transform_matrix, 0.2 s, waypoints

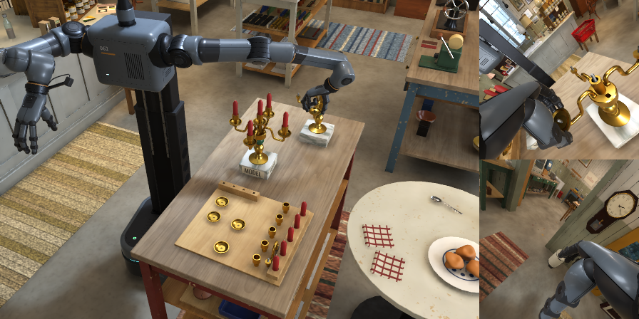R 606 -26 425, 0 0 -100, 100 0 0, 96, tips 17 -13 122, 29 106 123, 6 107 125, -18 107 121. L -119 728 215, 3 1 -100, 23 97 2, 46, tips 17 -12 124, 26 -73 124, 6 -76 125, -14 -43 56. Base. Camera 1463 842 1205, -75 -21 -63, -27 96 0
right matrix: 0.000 1.000 0.000 0.606 1.000 0.000 0.000 -0.026 0.000 0.000 -1.000 0.425; gripper: 0.096; thumb: 0.017 -0.013 0.122; index: 0.029 0.106 0.123; middle: 0.006 0.107 0.125; ring: -0.018 0.107 0.121
left matrix: -0.974 0.226 0.034 -0.119 0.226 0.974 0.008 0.728 -0.031 0.015 -0.999 0.215; gripper: 0.046; thumb: 0.017 -0.012 0.124; index: 0.026 -0.073 0.124; middle: 0.006 -0.076 0.125; ring: -0.014 -0.043 0.056
base: 0.000 0.000 0.000

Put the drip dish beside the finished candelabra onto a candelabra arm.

right matrix: 0.000 1.000 0.000 0.606 1.000 0.000 -0.001 -0.026 -0.001 0.000 -1.000 0.425
left matrix: -0.973 0.226 0.034 -0.119 0.227 0.974 0.008 0.728 -0.031 0.016 -0.999 0.216; gripper: 0.049; thumb: 0.017 -0.011 0.124; index: 0.026 -0.076 0.124; middle: 0.006 -0.079 0.125; ring: -0.013 -0.043 0.056
